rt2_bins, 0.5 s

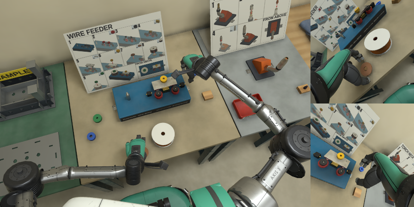R 564 -342 173, 0 -1 -100, 100 -3 0, 44, tips 15 17 124, 24 76 125, 6 76 126, -10 41 66, -22 39 59. L 337 -74 32, 2 -2 -100, -98 21 -2, 63, tips 15 -8 124, 24 -86 126, 7 -86 126, -10 -40 66, -22 -39 60. Camera 111 -97 986, 41 -9 -91, -28 -96 -3

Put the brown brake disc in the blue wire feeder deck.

0 128 128 128 128 128 128 138 128 128 128 128 128 128 128 128 128 128 128 128 128 128 128 128 128 119 128 128 128 86 128 128 128 128 128 128 128 128 128 128 128 128 128 128 128
